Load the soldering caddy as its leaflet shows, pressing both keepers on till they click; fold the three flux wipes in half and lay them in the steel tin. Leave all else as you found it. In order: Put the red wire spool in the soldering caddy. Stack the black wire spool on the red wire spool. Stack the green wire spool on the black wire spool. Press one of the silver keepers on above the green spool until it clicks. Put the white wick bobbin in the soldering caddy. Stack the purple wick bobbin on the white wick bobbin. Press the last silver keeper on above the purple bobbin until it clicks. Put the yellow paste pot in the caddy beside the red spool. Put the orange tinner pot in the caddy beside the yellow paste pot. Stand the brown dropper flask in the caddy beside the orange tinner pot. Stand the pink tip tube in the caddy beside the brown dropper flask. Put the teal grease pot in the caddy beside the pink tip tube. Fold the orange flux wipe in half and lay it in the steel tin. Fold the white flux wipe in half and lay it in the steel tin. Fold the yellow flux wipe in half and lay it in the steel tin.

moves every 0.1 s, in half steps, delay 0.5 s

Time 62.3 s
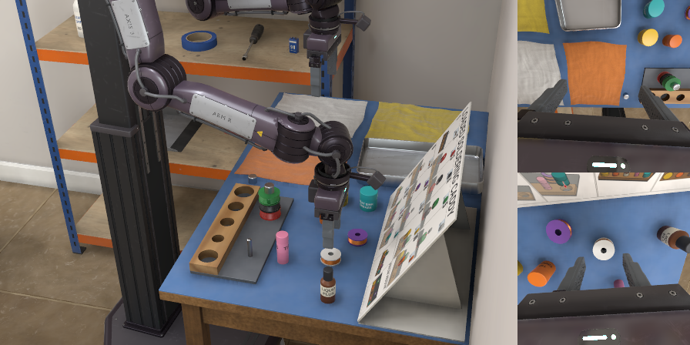C533 R527729545500600500471500404057e444651570 L529686632500600500463500407110e462652688

R498540500
R498538502
R498530502
R498520502
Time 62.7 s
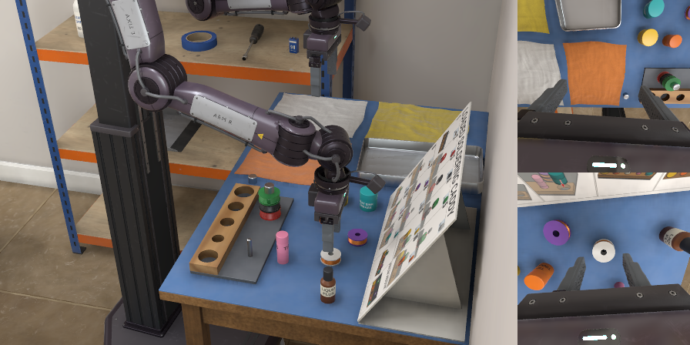C533 R527732545500600500471500404057e444651569 L529686632500600500463500407110e462652688

R500510502
R498504502
hold
hold
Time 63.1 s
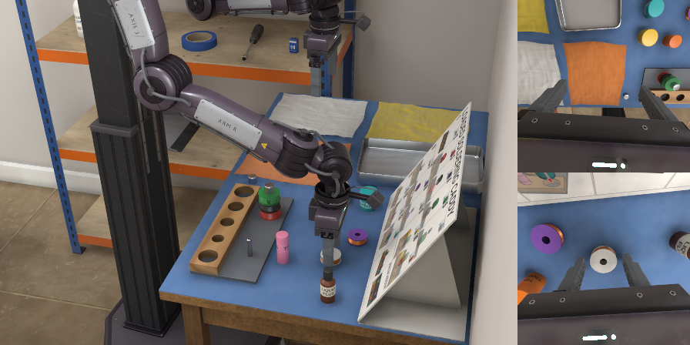C533 R527741545500600500471500404057e447650567 L529686632500600500463500407110e462652688

R498498500500500500497
hold
hold
hold
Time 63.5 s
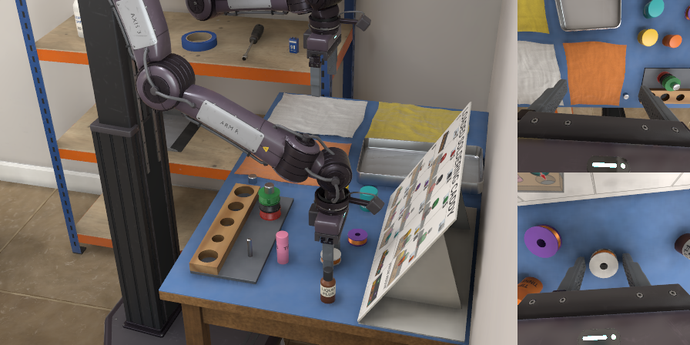C533 R527743545500600500471500404057e449649566 L529686632500600500463500407110e462652688

R498498502500500500497
hold
R498498502500500500497
hold
R500498502500500500497
hold
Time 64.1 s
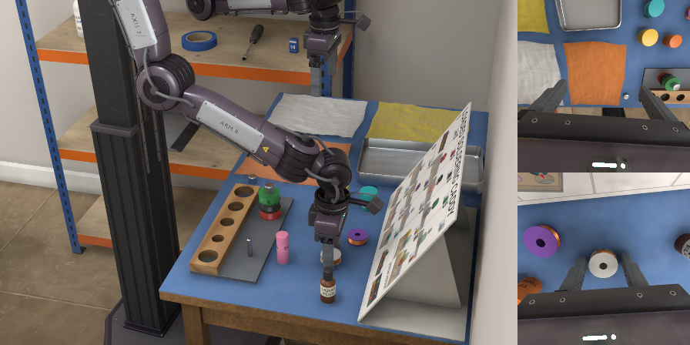C533 R527743545500600500471500404050e449649566 L529686632500600500463500407110e462652688

R498498500500500498497
hold
R498498500498500500497
hold
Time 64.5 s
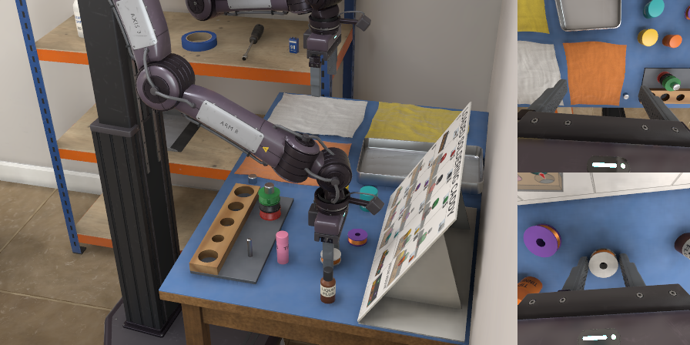C533 R527743545500600500471500404044e449649566 L529686632500600500463500407110e462652688

R500498502500500500497
hold
R498498502
hold
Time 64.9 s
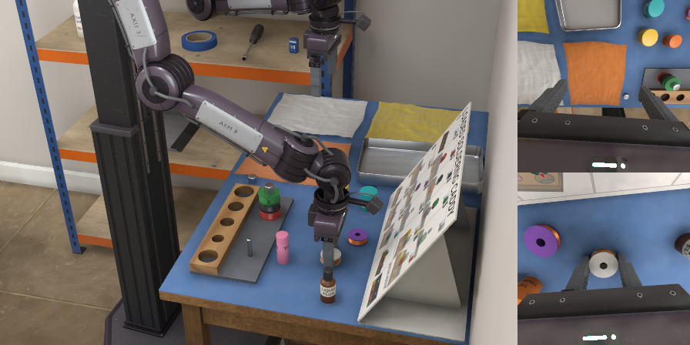C533 R527743545500600500471500404040e448649567 L529686632500600500463500407110e462652688

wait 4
R500498502
hold
hold
hold
